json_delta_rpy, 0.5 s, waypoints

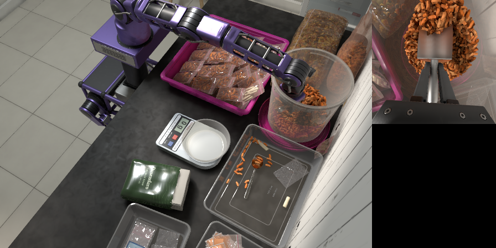R 723 -36 105, 4 22 -97, 90 -43 -6, 16. Camera 801 -807 1114, -31 44 -84, 86 50 -6

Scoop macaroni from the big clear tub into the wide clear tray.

{"arm": {"position": {"x": 0.0, "y": 0.1, "z": 50.0}, "rotation": {"roll": 5.7, "pitch": -1.0, "yaw": -6.2}, "grip": 0.00}}
